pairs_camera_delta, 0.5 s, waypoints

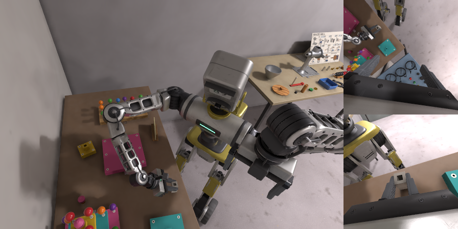R 12 340 952, 72 35 59, 21 71 -67, 27. L 195 164 505, -9 70 71, 80 48 -37, 110. Base. Camera 962, 9 -70 -71

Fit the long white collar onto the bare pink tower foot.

R: position x=-19 y=-47 z=-38 rotation rx=-0.5 ry=+4.9 rz=+4.8 grip=-27 | L: position x=+0 y=+0 z=+0
